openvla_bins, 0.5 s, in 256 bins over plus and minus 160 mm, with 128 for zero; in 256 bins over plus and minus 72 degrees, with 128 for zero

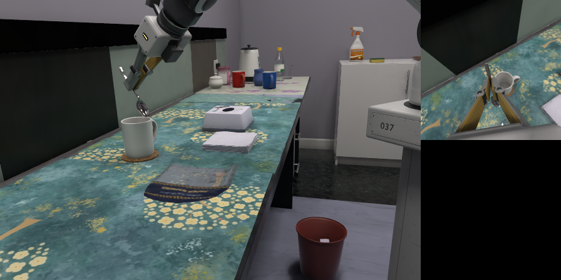R -182 -136 815, -56 54 63, 62 -23 75, 6. Camera 300, -4 -96 -28

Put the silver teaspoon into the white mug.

104 125 178 132 125 130 1
